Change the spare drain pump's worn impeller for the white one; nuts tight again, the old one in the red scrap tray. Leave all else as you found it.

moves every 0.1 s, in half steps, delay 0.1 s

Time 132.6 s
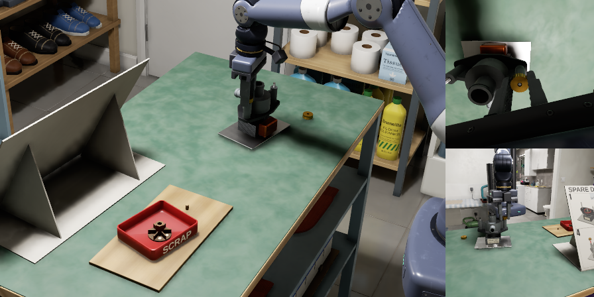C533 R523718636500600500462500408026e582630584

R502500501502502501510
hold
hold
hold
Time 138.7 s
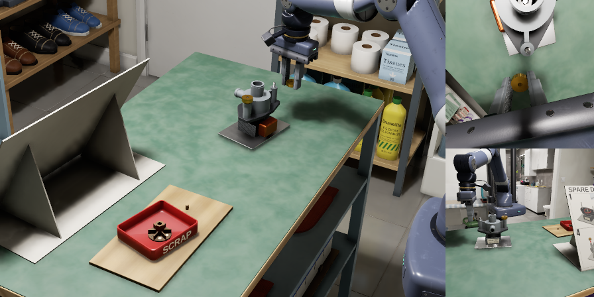C533 R550718661500600500417500555025e595631595

R471454487500398500500
R471456487499416502500
R471460487499434502500
R478472490500454500500
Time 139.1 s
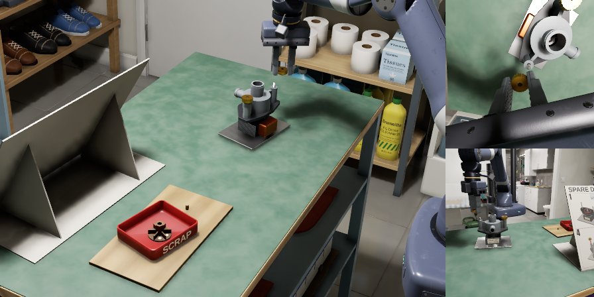C533 R543708658500600500401500485025e593630592

R488486491500474500500
R493494495500488500500
R499498497500496500500
hold
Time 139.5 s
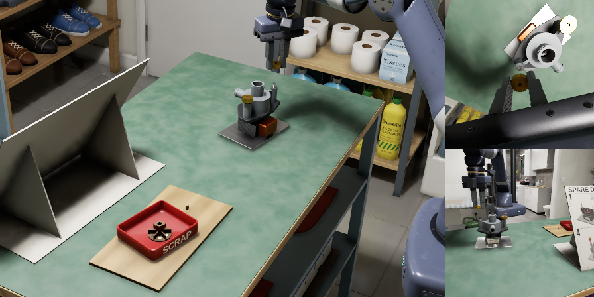C533 R540704657500600500407500462025e591630592

R503498499
hold
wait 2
R503518499
R503536497
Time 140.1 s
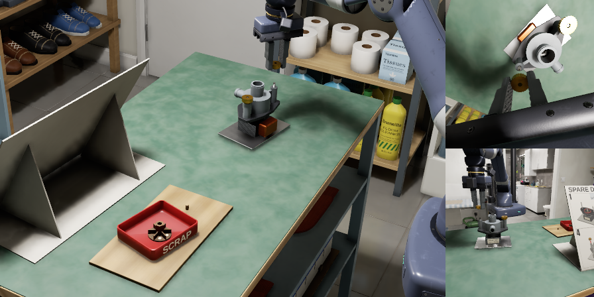C533 R540704657500600500408500462025e591630592

R503542497
R501536498
R501526498
R503518499
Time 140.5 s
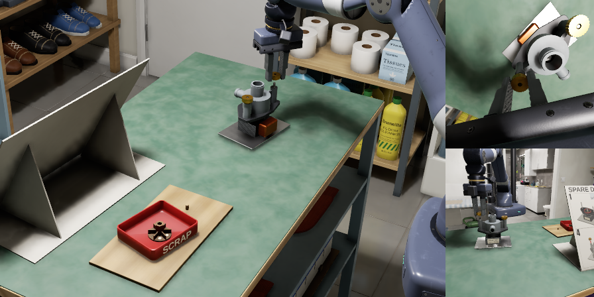C533 R540713657500600500408500462025e590632593

R503512499
R501512498
hold
hold
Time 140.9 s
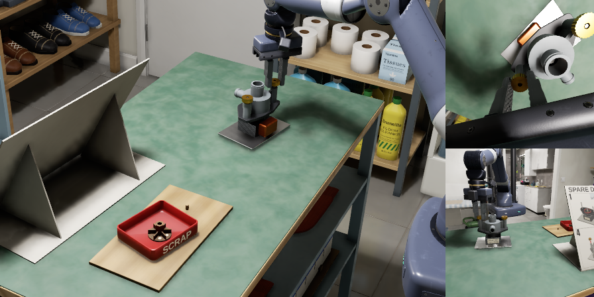C533 R540716657500600500408500462024e590632593

R501502498500548500500
R501502498500596500500
R501502498500612500500
R501502498500612500500
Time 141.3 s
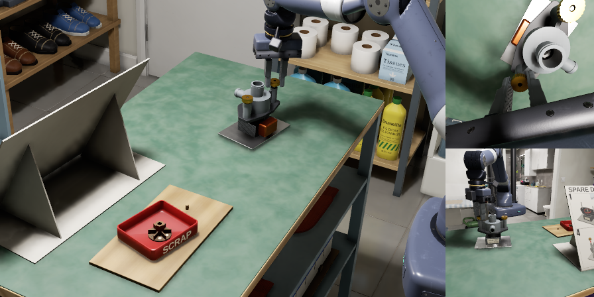C533 R540716657500600500400500496024e590633593

R501502498500612500500
R501502498500616500500
R501502498500614500500
R503502499500614500500
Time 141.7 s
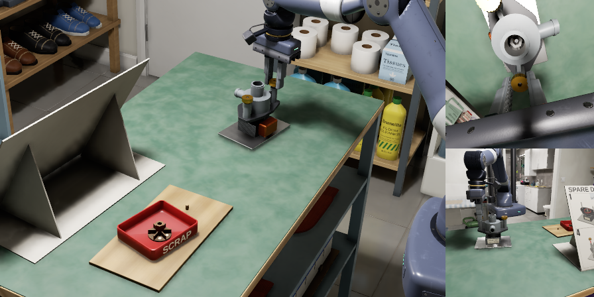C533 R540716657500600500432500573024e590633593

R503502497500616500500
R503502497500614500500
R503502497502616501500
R503502497502614501500
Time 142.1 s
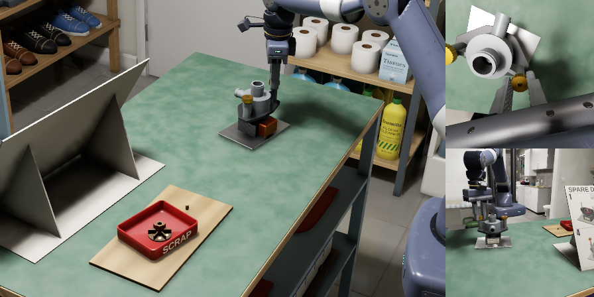C533 R539716657500600500511500599024e590633594

R503502497500614500500
R501502496500616500500
R501502496500614500500
R501502496499614502500
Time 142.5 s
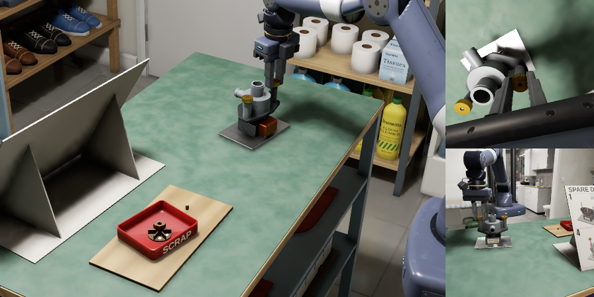C533 R540716657500600500583500556024e590633594

R501502496499616502500
R501502496500616500500
R501502496500614500500
R501502496499614502500
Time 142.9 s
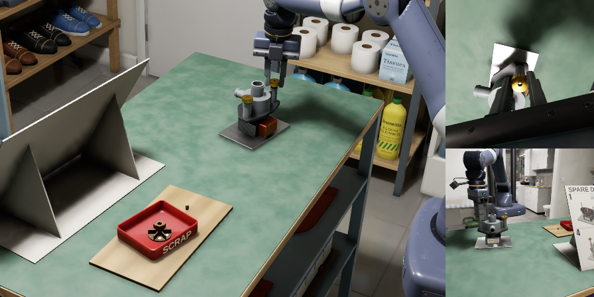C533 R540716657500600500596500473024e590633594

R501502496501614503500
R501502496502614501500
R501502496500616500500
R500502496500614500500
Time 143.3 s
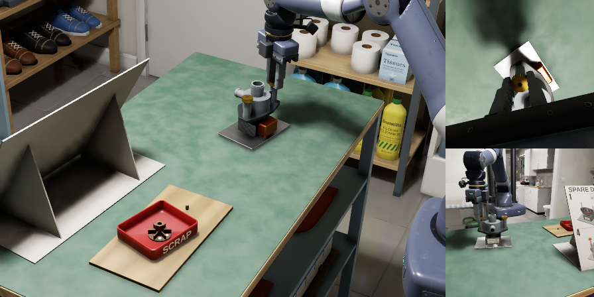C533 R540716657500600500542500409024e590633594

R501502498500614500500
R501502498500610500500
R501502498502584501500
R501502498502552501511
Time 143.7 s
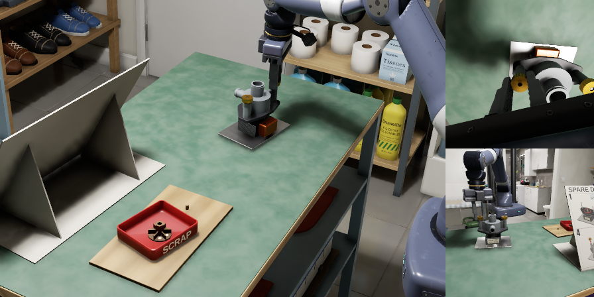C533 R540717657500600500460500408024e590633594

R501502498500524500500
hold
hold
R500498500502492501500
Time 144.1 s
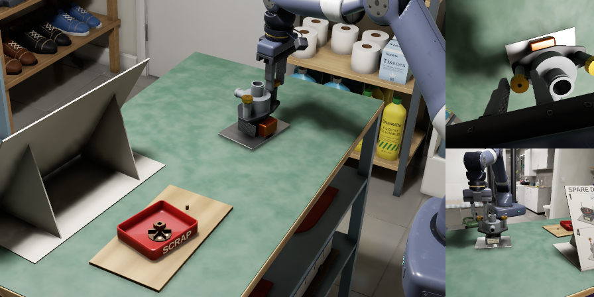C533 R540717657500600500439500420035e590633594

R501498498500450500500
R503498499500406500500
R503498499500386500500
R503496499500382500500
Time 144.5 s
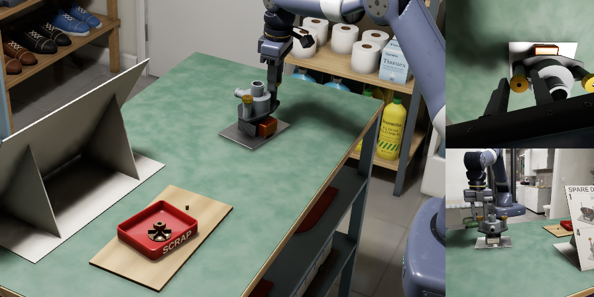C533 R540717657500600500472500404035e590633593

R501496498500382500500
R501498498500386500500
R501498498500384500500
R503498499500382500500
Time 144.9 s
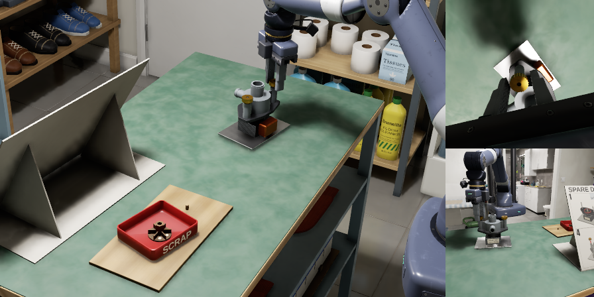C533 R540717657500600500557500418035e590633593

R503498499500382500500
R503498499500384500500
R501498498500382500500
R501498498501384498500
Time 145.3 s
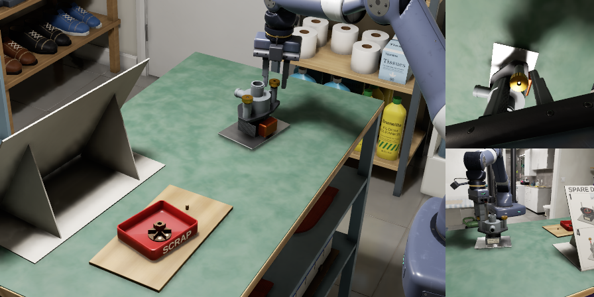C533 R540717657500600500600500494035e590632593

R501498498501380498500
R502498501500382500500
R502498501500384500500
R503498499500382500500
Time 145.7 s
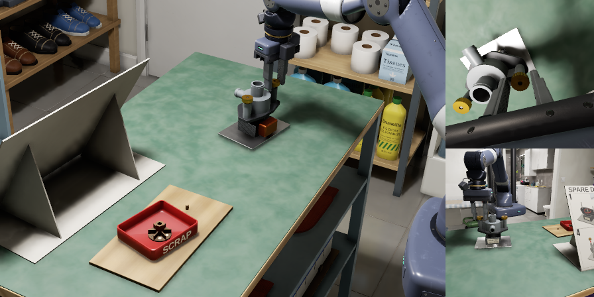C533 R540717657500600500568500573035e590633593

R501498498500384500500
R501498498500382500500
R501498498501382498500
R501498498501382498500
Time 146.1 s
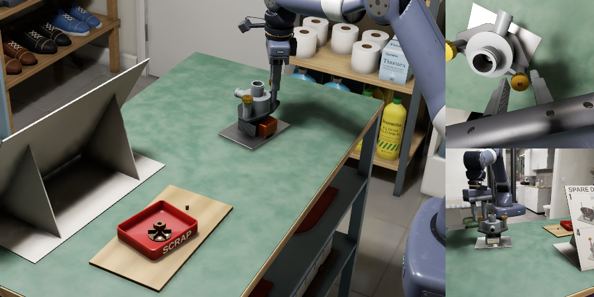C533 R540717657500600500486500599035e590633593

R503498499500382500500
R503498499500382500500
R503498499500384500500
R501498498500388500500
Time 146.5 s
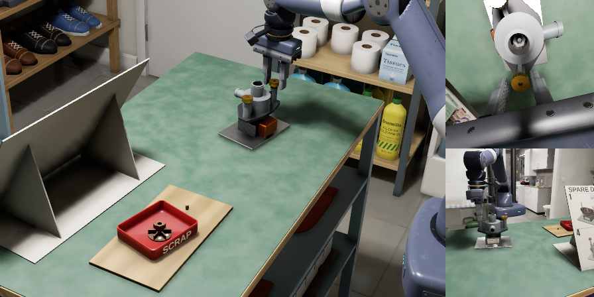C533 R540716657500600500414500551035e590633593

R500498500500418500500
R501498498500450500465
R503498499500478500500
hold
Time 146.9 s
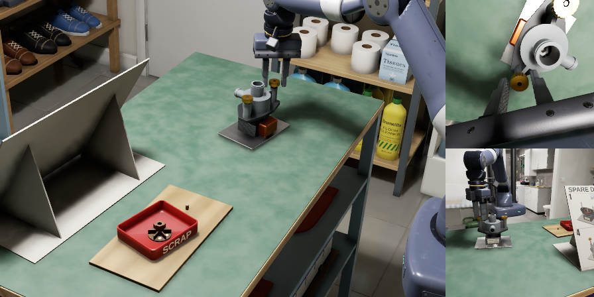C533 R540716657500600500401500490035e590633593

hold
R501498498500500500500
hold
hold
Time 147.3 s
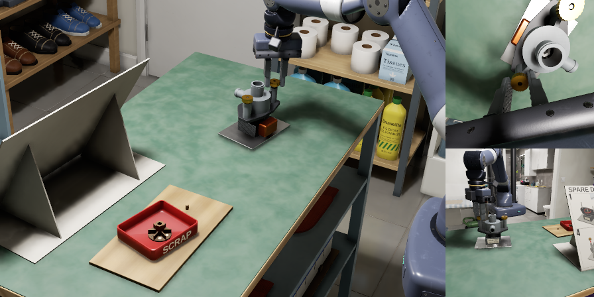C533 R540716657500600500401500487025e590633593

hold
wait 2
R503500499500550500500
R503500499502598501500
R503500499502614501500
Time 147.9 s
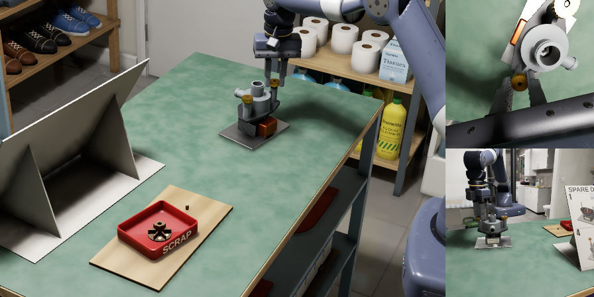C533 R540716657500600500400500503024e590633594

R503500499500616500500
R503500499500618500500
R503500499500616500500
R503500499500616500500
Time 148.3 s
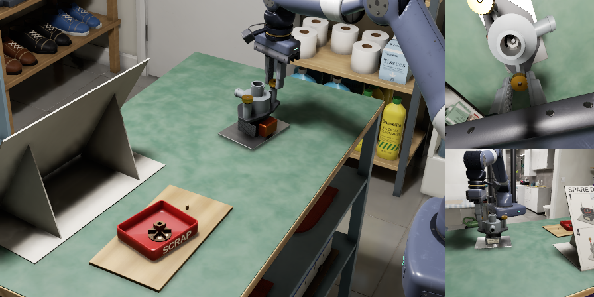C533 R540716657500600500438500579024e590633593

R503500499502616501500
R503500497502618501500
R503500497502618501500
R503500497500620500500
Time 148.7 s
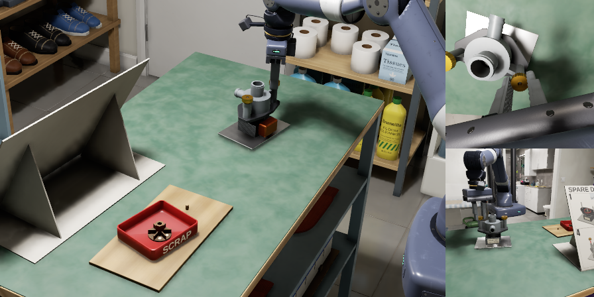C533 R540716657500600500521500598024e590633594

R503500497500618500500
R503500497500616500500
R503500497500616500500
R503500497500620500500
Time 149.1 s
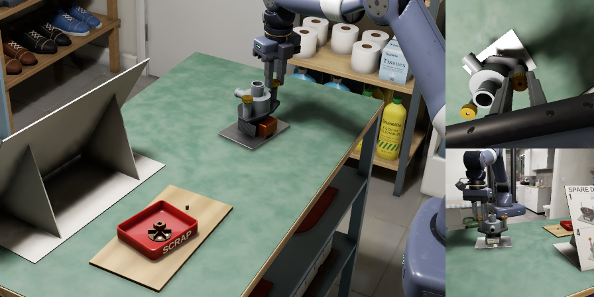C533 R540716657500600500589500545024e590633594

R501500496502618501500
R501500496502618501500
R501500496500616500500
R501500496499616502500
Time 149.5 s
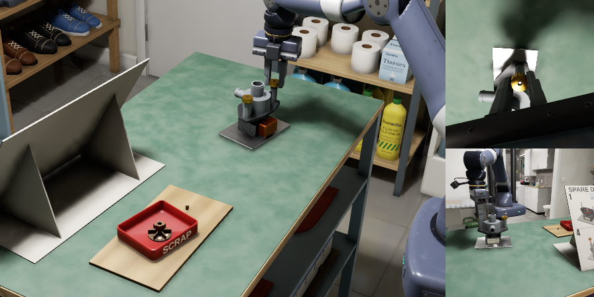C533 R540716657500600500590500457024e590633593

R501500496499616502500
R501500496500616500500
R501500496500618500500
R501500498500618500500
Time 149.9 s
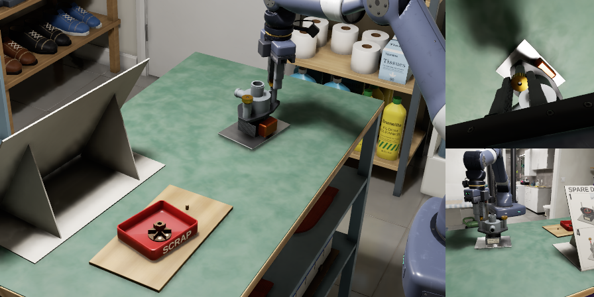C533 R540716657500600500524500403024e590633594

R501500498502612501500
R501500498502582501500
R501500498500548500511
R501500498500522500500
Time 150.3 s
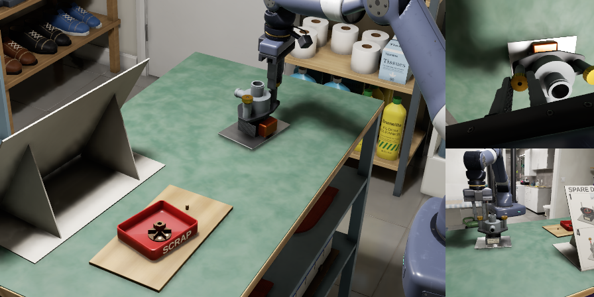C533 R540717657500600500448500415024e590633594

hold
hold
R503496499502492501500
R503498499500452500500
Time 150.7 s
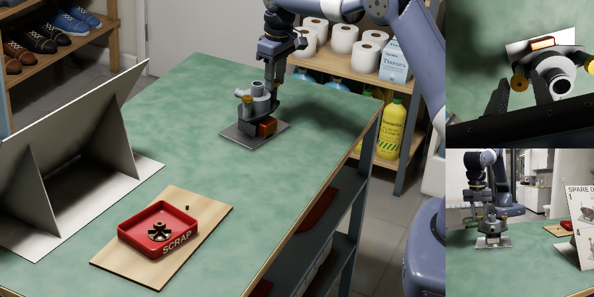C533 R540717657500600500440500420035e590633594

R501498498500406500500
R500498500500386500500
R501498498500384500500
R503498499500382500500
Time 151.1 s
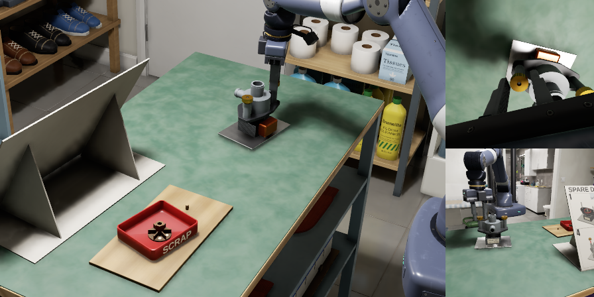C533 R540717657500600500494500400035e590633593

R503498499500382500500
R503498499500384500500
R501498498500382500500
R501498498500382500500
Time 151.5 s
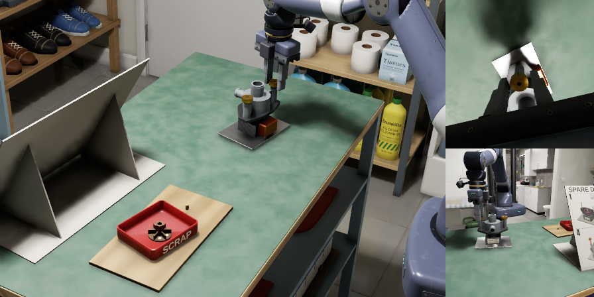C533 R540717657500600500574500432035e590633593

R501498498500382500500
R503498499500382500500
R503498499500384500500
R503498499500382500500
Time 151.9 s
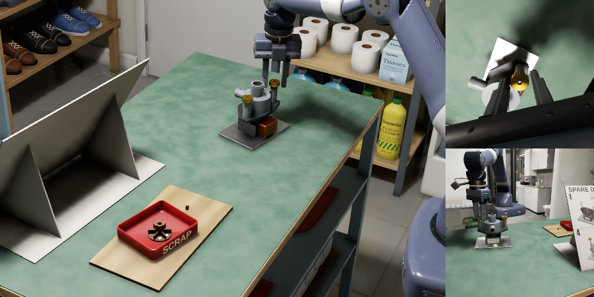C533 R540717657500600500599500515035e590633593

R501498498501384498500
R501498498501382498500
R501500498500384500500
R502500501500382500500
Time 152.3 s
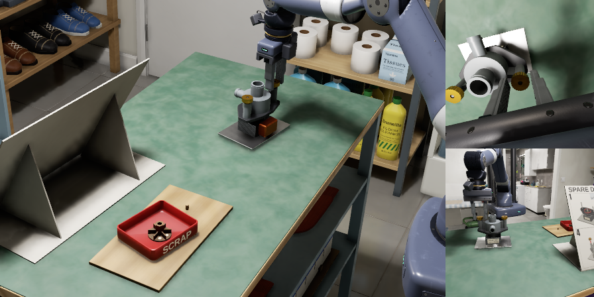C533 R540717657500600500550500586035e590633593

R502498501500386500500
R503498499500384500500
R503498499500382500500
R501498498500382500500
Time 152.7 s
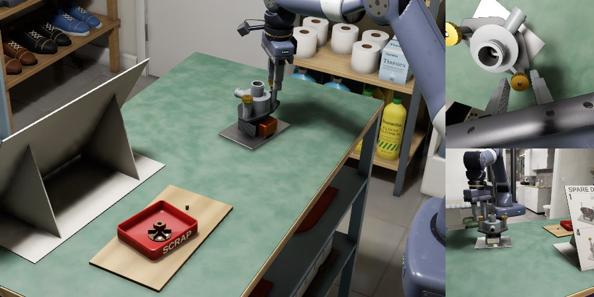C533 R540717657500600500464500593035e590633594

R501498498500382500500
R501498498500382500500
R503498499500390500500
R503500499500416500500
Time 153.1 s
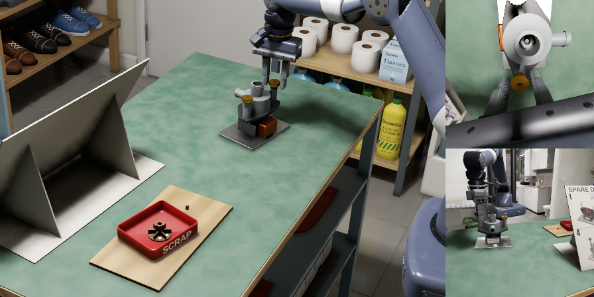C533 R540717657500600500405500531035e590633594

R501500498502448501465
R501498498502476501500
hold
hold
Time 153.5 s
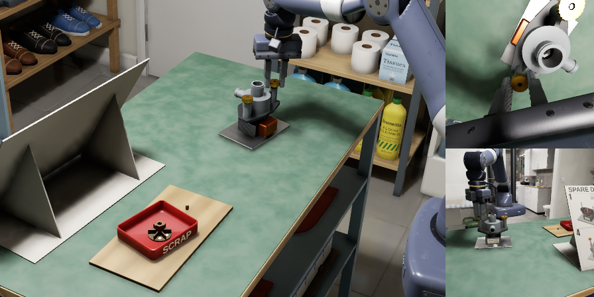C533 R540717657500600500401500487025e590633593

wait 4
R503496499
hold
hold
R503496499500550500500
R503496499500600500500
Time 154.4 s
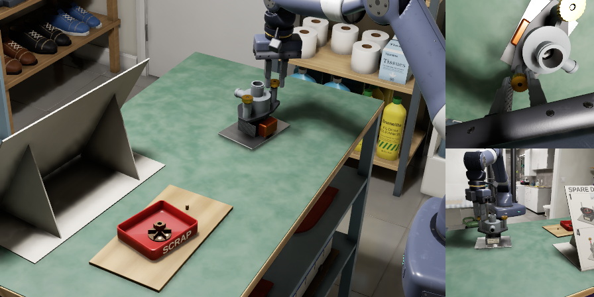C533 R540717657500600500401500487024e590633593

R503496499500614500500
R503496499500618500500
R503496499500614500500
R503496499500616500500
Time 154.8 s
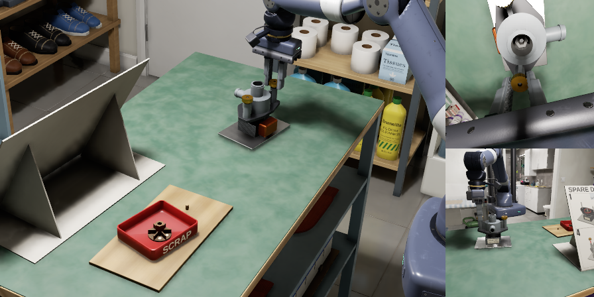C533 R540717657500600500422500563024e590633593

R504496500500618500500
R504496500500620500500
R504494500500618500500
R505494498502618501500
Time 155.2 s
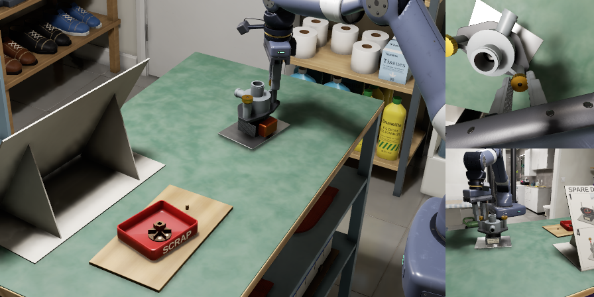C533 R540717657500600500500500600024e590633594

R503494497502616501500
R503494499500620500500
R501494498500618500500
R501494498502618501500
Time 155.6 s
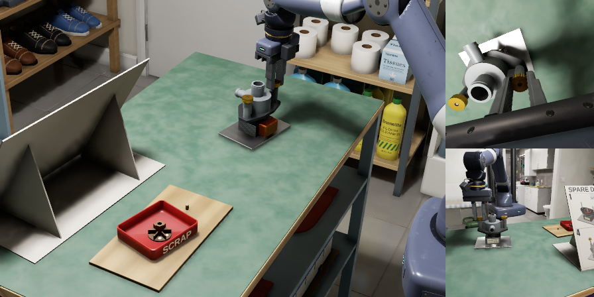C533 R540717657500600500578500563024e590633594

R501494498502618501500
R501494498500618500500
R501494498500616500500
R499494497502618501500
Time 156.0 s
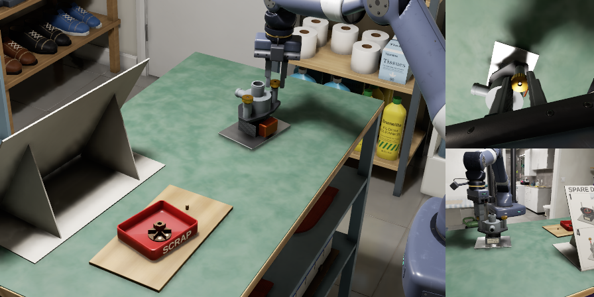C533 R540717657500600500598500479024e590633594

R499494497502616501500
R499494497502618501500
R499494497502618501500
R498494499502616501500
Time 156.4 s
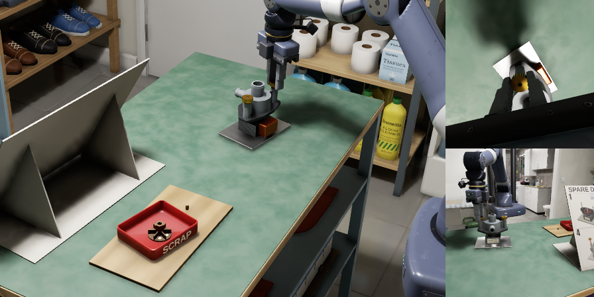C533 R540717657500600500544500410024e590633594

R498494499502618501500
R499494497501612503500
R501494498502584501500
R501494498500550500511
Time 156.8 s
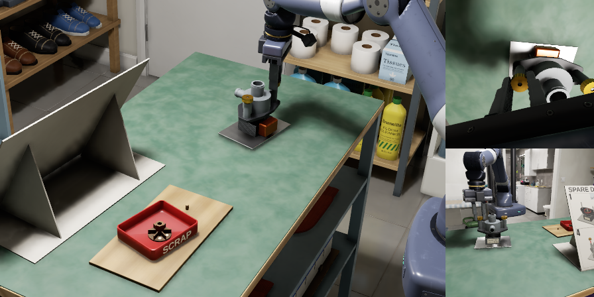C533 R540717657500600500460500409024e590633594

R501494498500524500500
hold
hold
R501500498500492500500
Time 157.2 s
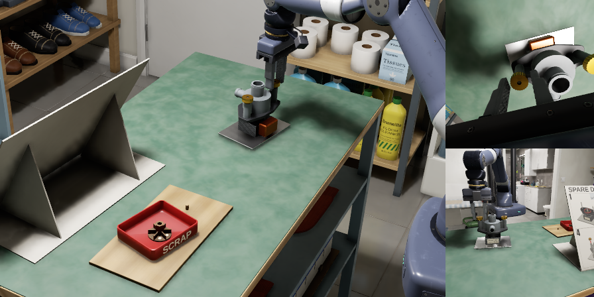C533 R540716657500600500439500421035e590633594

R501500498500450500500
R503500499500406500500
R503500499500388500500
R503498499500382500500
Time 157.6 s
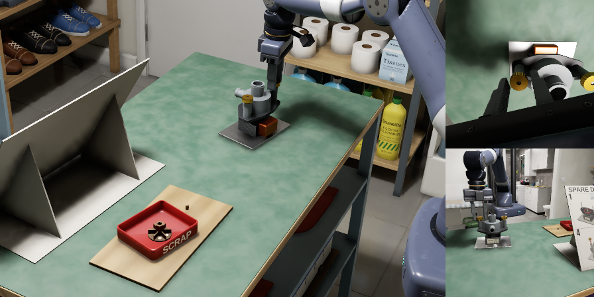C533 R540717657500600500472500404035e590633594

R501498498500380500500
R501498498500382500500
R503498499500382500500
R503498499500384500500
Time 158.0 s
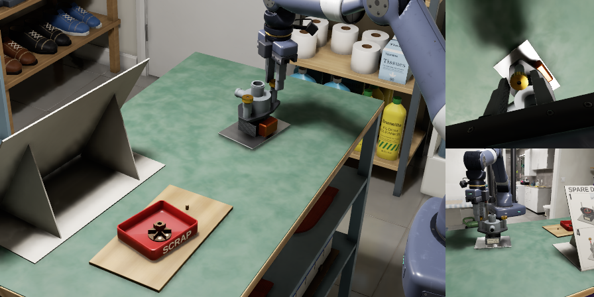C533 R540717657500600500558500418035e590633594

R503498499500384500500
R501498498500382500500
R501498498500384500500
R501498498500382500500
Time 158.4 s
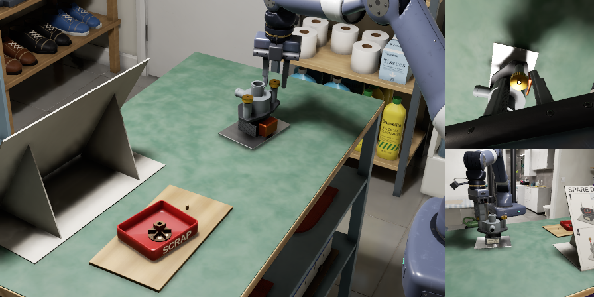C533 R540717657500600500600500493035e590633593

R503498499500384500500
R503498499500382500500
R503498499500384500500
R501498498501384498500
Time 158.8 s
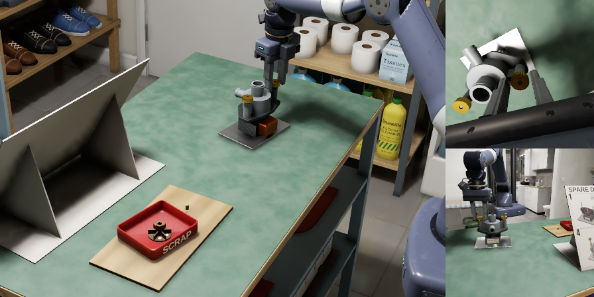C533 R540717657500600500568500573035e590632593

R501498498501382498500
R501498498500382500500
R502498501500382500500
R503498499500384500500
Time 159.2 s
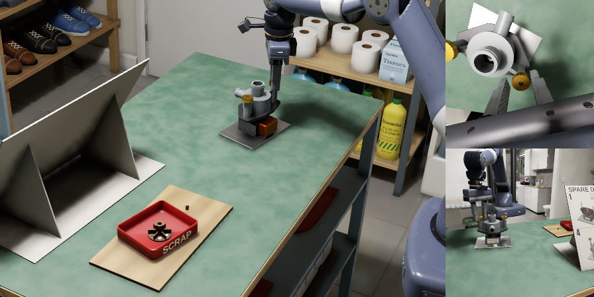C533 R540717657500600500485500599035e590633593

R501498498500382500500
R501498498500384500500
R503498499500382500500
R503498499500388500500
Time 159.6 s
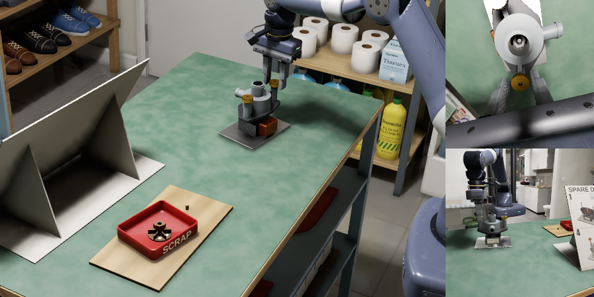C533 R540716657500600500414500551035e590633593

R503498499500418500500
R501498498500450500465
R501498498500476500500
hold
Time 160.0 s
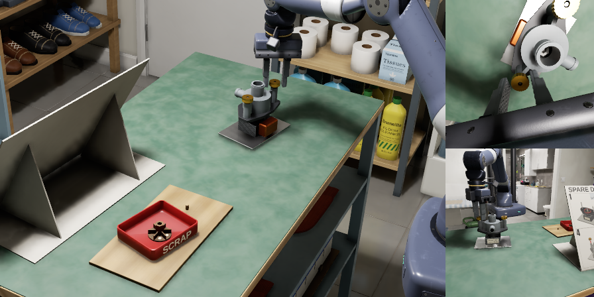C533 R540716657500600500401500490030e590633594

hold
hold
hold
R500500500502500501500
R500500500502508501500
